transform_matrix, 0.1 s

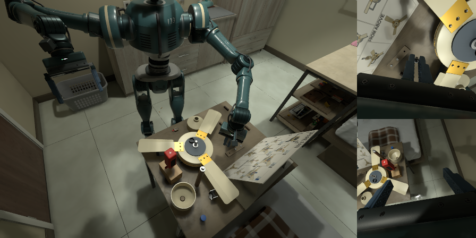R 473 -301 1238, 64 22 -74, 33 -94 1, 110. L 569 264 912, 1 0 -100, -64 -77 -1, 10. Base. Camera 932 -88 1607, -62 16 -77, 21 98 4
right matrix: 0.692 0.332 0.641 0.473 0.251 -0.943 0.217 -0.301 0.677 0.010 -0.736 1.238; gripper: 0.110
left matrix: 0.766 -0.643 0.008 0.569 -0.643 -0.766 0.002 0.264 0.005 -0.006 -1.000 0.912; gripper: 0.010
base: 0.000 0.000 0.000

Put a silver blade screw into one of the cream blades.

right matrix: 0.692 0.332 0.641 0.473 0.251 -0.943 0.217 -0.301 0.676 0.010 -0.736 1.238
left matrix: 0.766 -0.643 0.006 0.579 -0.643 -0.766 0.002 0.216 0.003 -0.006 -1.000 0.917; gripper: 0.000
